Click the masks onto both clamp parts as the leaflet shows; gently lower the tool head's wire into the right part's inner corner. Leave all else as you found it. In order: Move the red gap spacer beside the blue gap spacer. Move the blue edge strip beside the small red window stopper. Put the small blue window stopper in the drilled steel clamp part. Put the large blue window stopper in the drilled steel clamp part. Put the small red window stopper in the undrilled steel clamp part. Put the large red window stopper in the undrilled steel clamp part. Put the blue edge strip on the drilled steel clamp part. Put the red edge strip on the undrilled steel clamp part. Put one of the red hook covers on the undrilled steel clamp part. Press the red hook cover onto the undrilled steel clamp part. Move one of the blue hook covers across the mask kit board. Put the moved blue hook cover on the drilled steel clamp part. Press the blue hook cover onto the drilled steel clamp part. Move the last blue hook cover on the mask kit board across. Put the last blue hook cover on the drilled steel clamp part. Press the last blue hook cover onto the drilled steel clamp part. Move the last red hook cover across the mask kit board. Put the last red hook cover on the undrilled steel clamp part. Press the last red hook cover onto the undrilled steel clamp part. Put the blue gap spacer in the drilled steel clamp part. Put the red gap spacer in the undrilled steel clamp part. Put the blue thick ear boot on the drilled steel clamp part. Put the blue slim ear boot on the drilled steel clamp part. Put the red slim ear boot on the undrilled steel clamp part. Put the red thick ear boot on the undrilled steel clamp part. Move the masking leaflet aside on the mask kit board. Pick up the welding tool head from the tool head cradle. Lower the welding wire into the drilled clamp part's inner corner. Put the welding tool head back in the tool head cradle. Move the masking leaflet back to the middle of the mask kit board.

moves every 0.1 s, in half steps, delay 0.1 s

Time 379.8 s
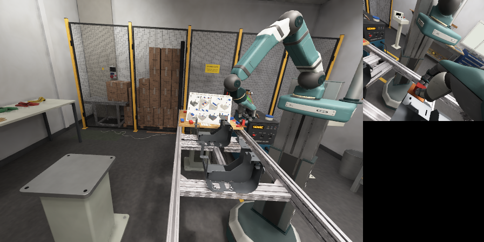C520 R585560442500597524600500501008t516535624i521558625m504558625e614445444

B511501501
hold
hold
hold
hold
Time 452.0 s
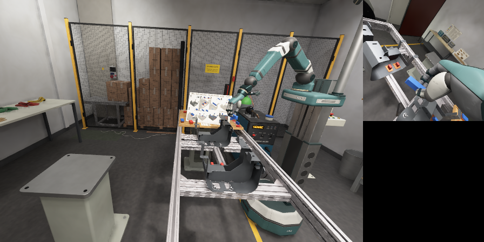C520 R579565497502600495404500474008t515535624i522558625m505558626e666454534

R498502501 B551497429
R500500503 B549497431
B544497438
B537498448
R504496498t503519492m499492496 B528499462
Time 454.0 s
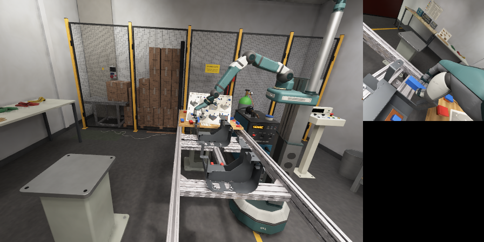C520 R539599545498600495400498498008t515535624i522558625m504558625e622477557

R500566507
R502546508499502502500
R502530508
R501514506
R501506503
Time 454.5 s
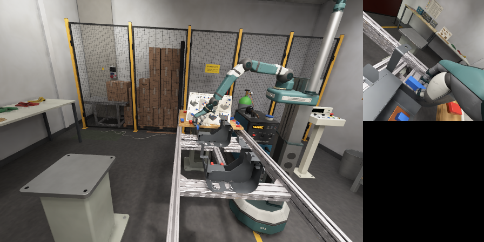C520 R539611547498600495400498499008t515535624i522558625m504558625e620487557

hold
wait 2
R500504500
R502508501501500503500
R502510501
R500510500
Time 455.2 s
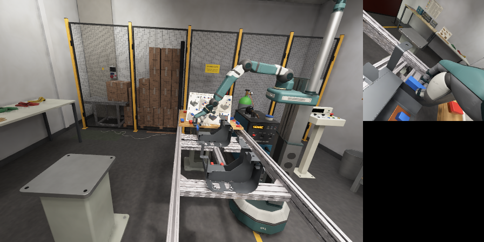C520 R539612547497600495400497499008t515535624i522558625m504558625e620489557

R500510500
R500508500
R500506500
R500504500
R502506501
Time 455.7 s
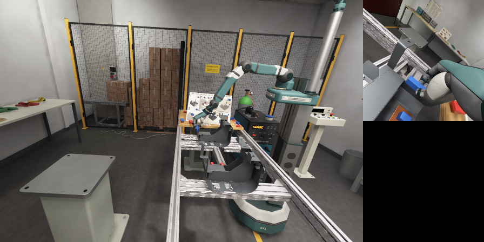C520 R539614547496600495400496499008t515535624i522558625m504558625e619491557

R502508501
R500508500
R500508500
R500506500
R500504500
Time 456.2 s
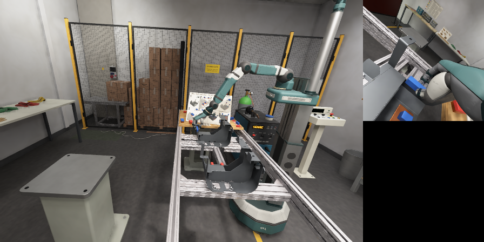C520 R539617547497600495400497499008t515535624i522558625m504558625e619492557

R500504500
R500506500
R500506500
R500508500
R500510500
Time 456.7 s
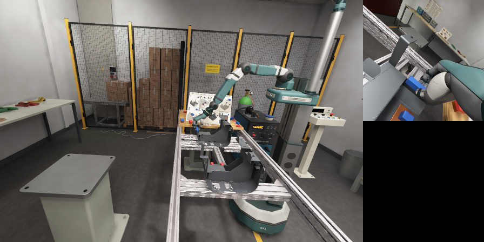C520 R539617547496600495400496499008t515535624i521558625m504558625e619493557

R500500500
hold
hold
hold
hold
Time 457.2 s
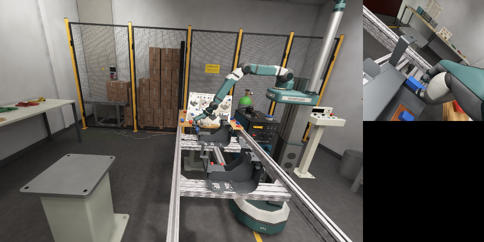C520 R539617547496600495400496499008t515535624i521558625m504558625e619493557

hold
R500506500
R500512500
R500516500
R500518500
R502520501
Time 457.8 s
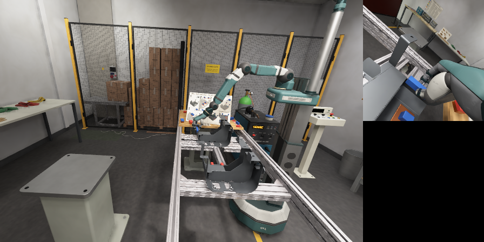C520 R539618547496600495400496499008t515534624i521557625m504557625e619494557

R502522501
Rt502519494i499488496
hold
R500510500
R502502501
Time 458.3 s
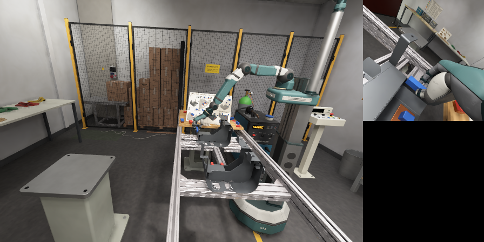C520 R539618547496600495400496499008t515534624i521557625m504557625e619494557

R500502500
hold
hold
R500500500
hold
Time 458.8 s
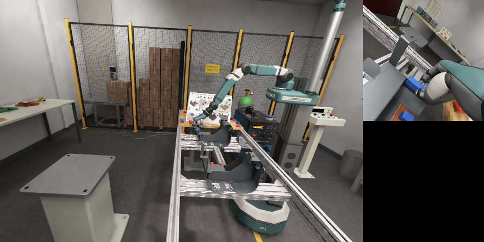C520 R539617547496600495400496499008t515534624i521557625m504557625e619493557

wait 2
Rt501512496i499492497m501496498
Rt500502500i500499500m500499500
Rt500498500i500502500m500502500
Rt500496500i500504500m499504500
Rt500493500i500509500m500509500
Rt500492500i500509500m500508500
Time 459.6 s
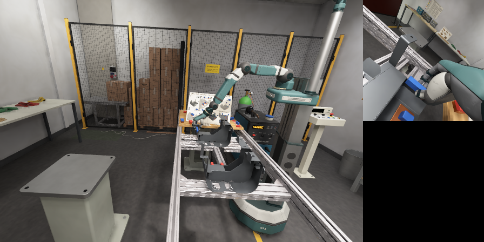C520 R539618547496600495400496499017t515530624i521562626m503562625e619493557

Rt500497500i500505500
Rm500501500
R500490500
R500466500
R500434500
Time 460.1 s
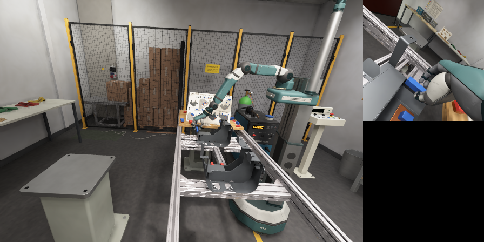C520 R539614547496600495400496499025t515527624i521567626m504567625e619490557

R502404501
R502382501
R500376500
R500376500
R500376500
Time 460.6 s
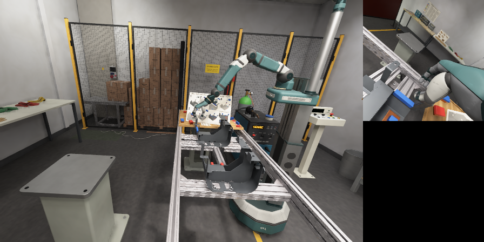C520 R539584547496600495400496499025t515527624i521567626m504567625e627466558

R500378500
R501376503499502497500
R502382518497506498500
R506402552494516498500
R510430584492524497500
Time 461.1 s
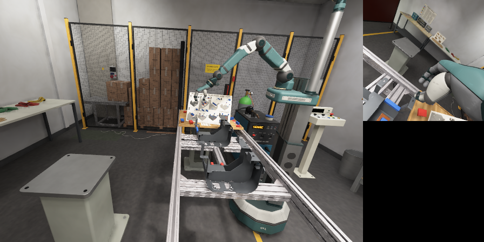C520 R540554552496600493400496505025t515527624i521567626m504567625e639447561

R513464608489532498500
R514488621488536497500
R522500624488538497500
R527500627488540499500
R534500627488540499500
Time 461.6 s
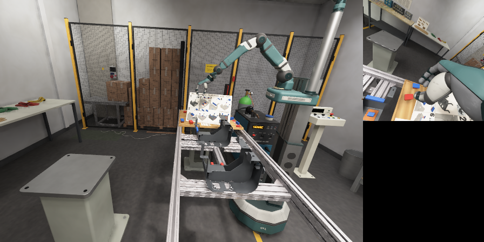C520 R545549582494598483407501538025t515527624i521567626m504567625e644442573

R538500625488540499500
R543502621487540501500
R549502620489540502500
R554500619489540502500
R560500618489540502500
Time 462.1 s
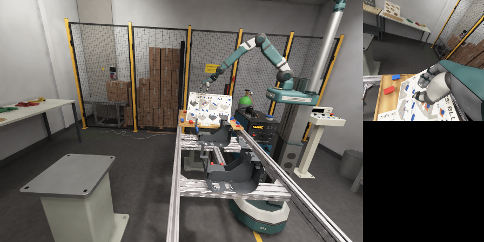C520 R557549613485596475427506569025t515527624i521567626m504567625e650439585

R565502614489540502500
R570500611489540502500
R575500607488542504500
R580500603488542504500
R585502599489542505500
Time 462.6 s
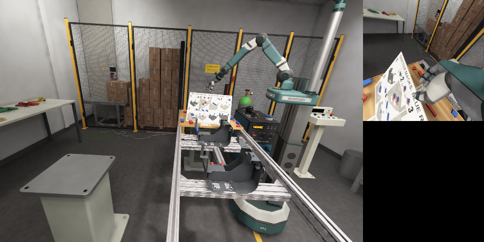C520 R573549638473592473455513588025t515527624i521567626m504567625e656438593

R586510595489540505500
R583528588491538503500
R570556572492532504500
R543590546496520502500
R521614522499508502500
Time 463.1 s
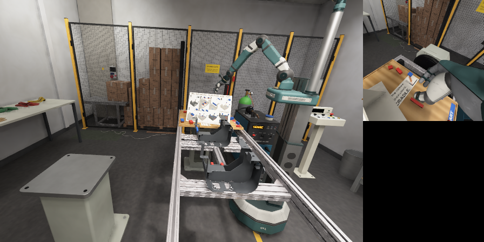C520 R593560660460588476487520597025t515527624i521567626m504567625e661441606

R509624508
R505626503
R503624502
R502616501500500500500
R500600500
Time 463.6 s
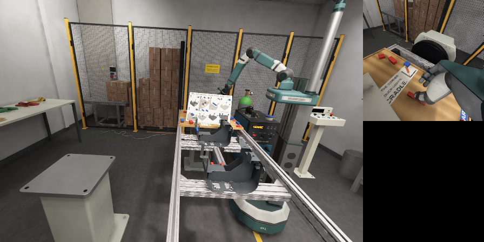C520 R594590661459588476488520597025t515527624i521567626m504567625e652459616

R500580500
R503554499
R502532501
R502514501
hold
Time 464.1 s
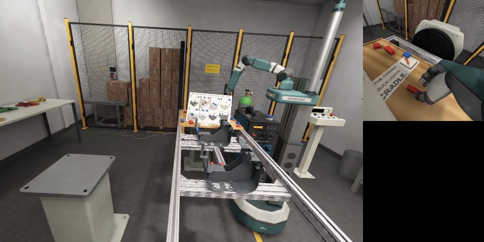C520 R593606661459588476488520597025t515527624i521567626m504567625e646474621

hold
hold
R500516500
R498532499
R498540499
R499540502
